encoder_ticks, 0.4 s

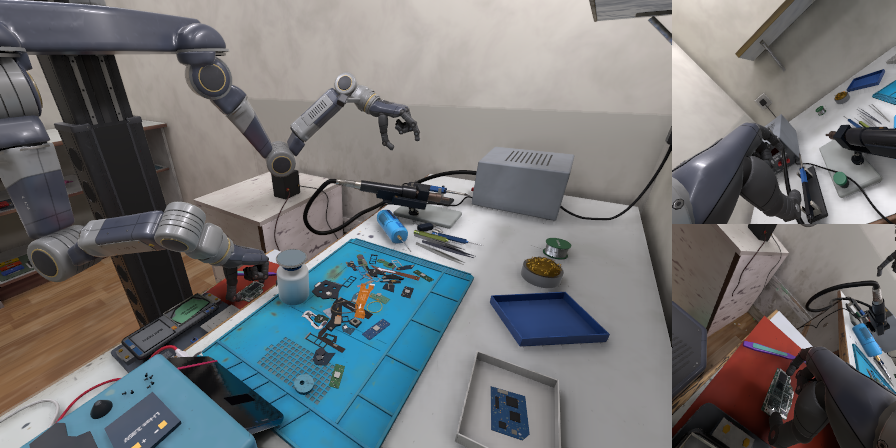R joints 4 10 -24 93 37 -85 -72, 385 -4 701, 10 0 -99, -5 100 -1, 38, tips 15 10 114, 15 82 114, 7 45 63, -10 42 56, -22 42 51. L joints 64 38 -19 93 48 -76 -30, 511 502 938, 41 2 -91, -91 -4 -41, 42, tips 15 -9 120, 14 -88 124, 6 -43 74, -10 -40 66, -21 -39 59. Torso joints 506. Base. Camera 881 -358 1149, -52 73 -45, 82 57 -4
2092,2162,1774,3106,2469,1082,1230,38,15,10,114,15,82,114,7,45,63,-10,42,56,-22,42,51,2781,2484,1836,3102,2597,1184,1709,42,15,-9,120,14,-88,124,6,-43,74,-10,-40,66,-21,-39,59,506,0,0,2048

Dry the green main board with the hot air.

2072,2094,1774,3172,2362,1185,1414,23,15,19,113,16,74,113,7,44,63,-10,42,57,-21,42,51,2753,2463,1816,3204,2551,1128,1796,42,14,-8,118,15,-86,119,6,-43,74,-10,-40,66,-21,-39,59,506,0,0,2048
